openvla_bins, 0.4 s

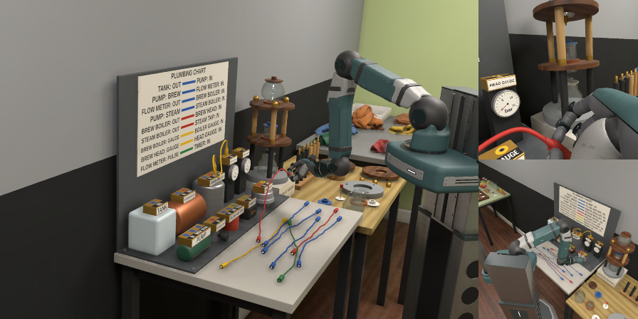R 187 67 2201, -79 53 30, 2 -48 88, 2, tips 17 34 106, 21 56 109, 6 45 62. Base. Camera 777, 6 -96 -27

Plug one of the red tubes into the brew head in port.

78 124 95 91 105 188 0 128 125 130 128 131 131 128 128 128 128 128 128
